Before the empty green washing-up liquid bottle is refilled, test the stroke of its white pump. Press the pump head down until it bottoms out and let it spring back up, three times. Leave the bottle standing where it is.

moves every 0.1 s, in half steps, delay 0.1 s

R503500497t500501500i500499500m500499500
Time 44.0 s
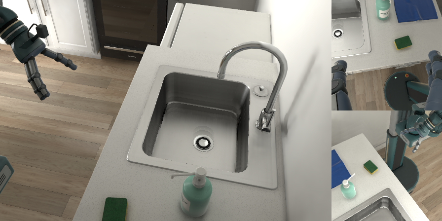C548 R436631392561573469465490407106t500437622i510562623m490562623e350602390

R514500492502498501500t500509500i500491500m500491500
R530500484501496503500t500512500i500488500m500488500
R553502476502494505500t500511500i500489500m500489500
R573502468504492506500t500508499i500490499m500490499
R588504462506490507500t500507499i500489499m500489499
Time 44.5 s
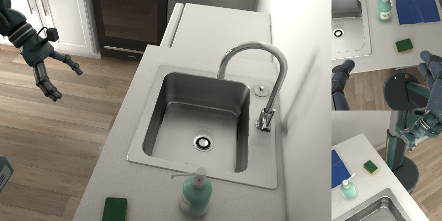C548 R446631388560576473469491405085t500450623i510549624m490549624e358602393

R594506457505490509500t500506500i500489500m500489500
R597508454505490509500t500506500i500495500m500495500
R597510454504488506500t500507500i500495500m500495500
R597512456504488506500i500499500m500499500
R596514458506488507500t500505501i500492500m500492500
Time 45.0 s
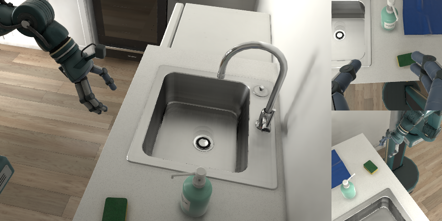C548 R472633377556581482480493402065t500459622i510539623m490539623e385604391

R598520459506488507500t500499500i500498500m500498500
R596524458506488507500t500502500
R594530462506488507500t500510499i500493499m500493499
R591534465506488507500t500521497i500485498m500485498
R583540470506490507500t500500499i500502500m500502500e602546459
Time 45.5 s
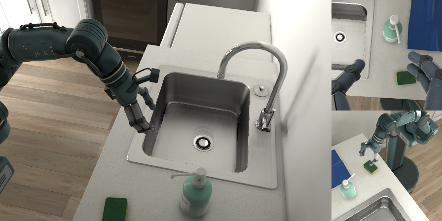C548 R497641367550586492491496401047t500469622i510530622m490530622e415612380

R572544475504490506500t500493501
R558544484505492504500t500489501
R542540491503494503500
R526532495502494501500
R516524498502496501500
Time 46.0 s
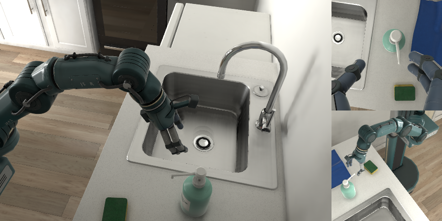C548 R512652363546589498498499400059t500463622i510536623m490536623e432621373

R507514498
hold
hold
hold
hold
hold
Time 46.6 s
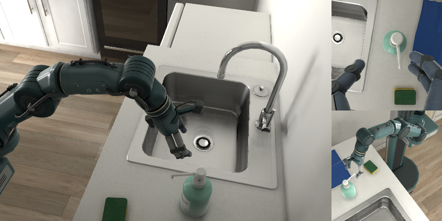C548 R513654363546589499498500400060t500462622i510537623m490537623e433622373

hold
R496496500
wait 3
R513512501
R530526505
R544538509
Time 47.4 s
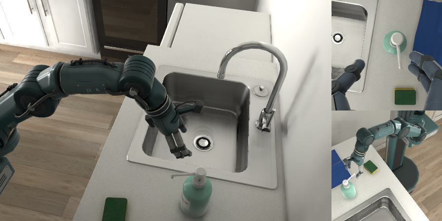C548 R515656363546589499498500400060t500462622i510537623m490537623e436624372

R548544508
R542546508
R532544506
R517536505501498498500
R507526503
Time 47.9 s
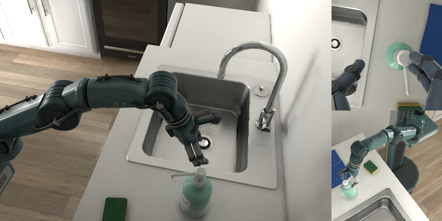C548 R526668365546589499498500400060t500462622i510537623m490537623e445632370

R500514500
hold
hold
hold
R497500501
R497504501
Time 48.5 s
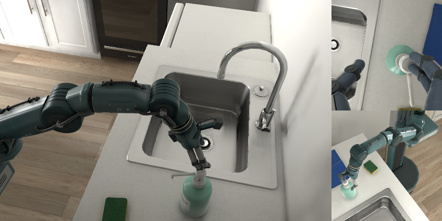C548 R527671365546589500499500400060t500462622i510537623m490537623e445633371

R498510499
R498510499
R498510499
R498510499
R497510501
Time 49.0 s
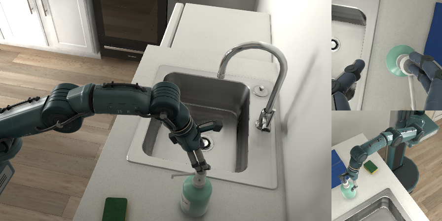C548 R527673365546589500499500400060t500462622i510537623m490537623e444634371

R497512501
R499514502
R500514500
R500514500
R500516500m500499501
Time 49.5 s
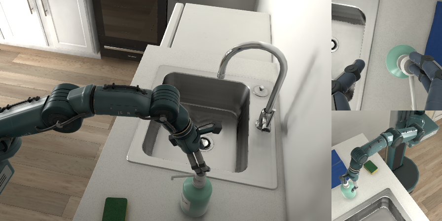C548 R527676365546589499499499400060t500462622i510537623m490537622e444635372

R499518502
R501518503
R501520503
R502524501
R500500500502500501500m500498502
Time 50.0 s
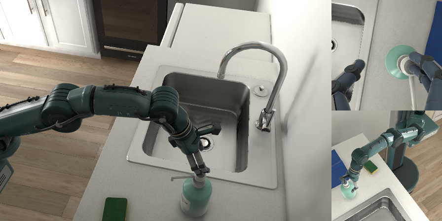C548 R527677365547588498499498400060t500462622i510537623m490538622e444635372

Rm500498503
hold
hold
R500506500504500501500
R502508501
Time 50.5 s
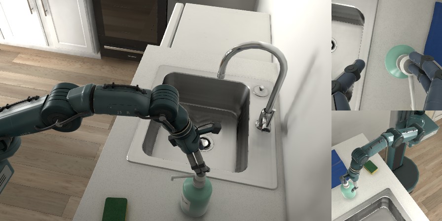C548 R527676365547588498499498400060t500462622i510537623m490537624e444635372

R500506500504500501500
R500492500506500502500
R498482499
R498478499m500499500
R497480501
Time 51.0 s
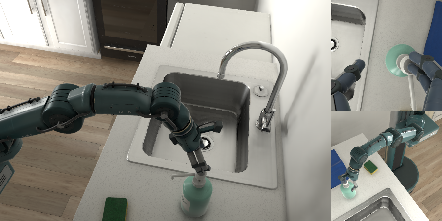C548 R527673365546589499499499400059t500462622i510537623m490536624e445634371

R496486500
R496492500501500498500m500501499
hold
hold
R498506499
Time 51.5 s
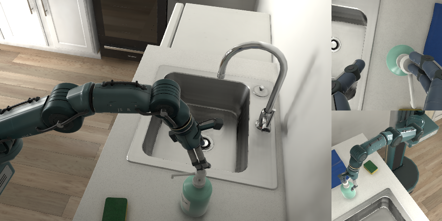C548 R527671366546589500499500400060t500462622i510537623m490536623e445633371

R497516497
R498526499
R499530502
R499530502
R501530503
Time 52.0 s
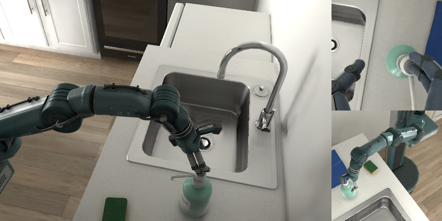C548 R527676365547588499499500400060t500462622i510537623m490538622e444634372

R502524501
R502522501
Rm500499502
Rm500498503
R499506502
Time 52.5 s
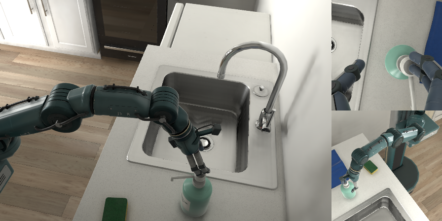C548 R527677365547588498499498400060t500462622i510537623m490537621e444635372

R498492499
R498478499
R496472499
R498478499m500499501
R498486499
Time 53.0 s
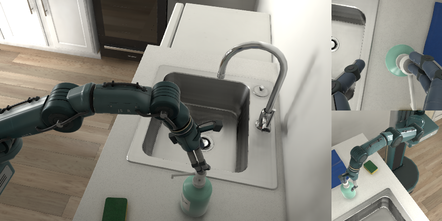C548 R527672365546589499499499400059t500462622i510537623m490536624e445633371

R496500500m500500499
R496512500m500501499
R497524501
R499530502
R502530501
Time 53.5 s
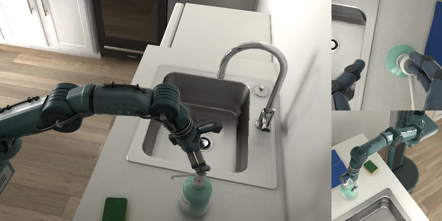C548 R527675365546589499499500400060t500462622i510537623m490536623e444634371

R502530501
R502524501
R502522501
R504522501
R502520501m500500502
